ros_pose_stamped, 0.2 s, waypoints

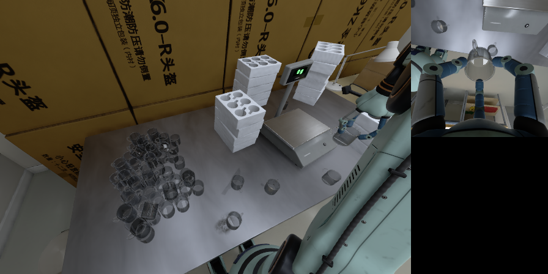R 212 -448 1126, 0 0 -100, -34 -94 0, 53, tips 0 -34 146, 30 17 146, -30 17 146. Base. Head -22 47. Camera 48 181 1505, 63 -26 -73, -38 -93 0
pose: {position: {x: 0.2119, y: -0.4479, z: 1.1257}, orientation: {x: -0.985, y: 0.170, z: 0.001, w: 0.000}}
gripper: {position: 0.0527}
thumb: {thumb_x: 0.0000, thumb_y: -0.0338, thumb_z: 0.1463}
index: {index_x: 0.0300, index_y: 0.0175, index_z: 0.1465}
middle: {middle_x: -0.0299, middle_y: 0.0174, middle_z: 0.1462}
base: {forward: 0.0000, left: 0.0000, turn_left: 0.000}
head: {pan: -0.387, tilt: 0.820}

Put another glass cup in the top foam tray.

pose: {position: {x: 0.2119, y: -0.4486, z: 1.1258}, orientation: {x: -0.985, y: 0.170, z: 0.001, w: 0.001}}
gripper: {position: 0.0380}
thumb: {thumb_x: 0.0000, thumb_y: -0.0244, thumb_z: 0.1435}
index: {index_x: 0.0179, index_y: 0.0098, index_z: 0.1425}
middle: {middle_x: -0.0187, middle_y: 0.0109, middle_z: 0.1426}
base: {forward: 0.0000, left: -0.0111, turn_left: 0.000}
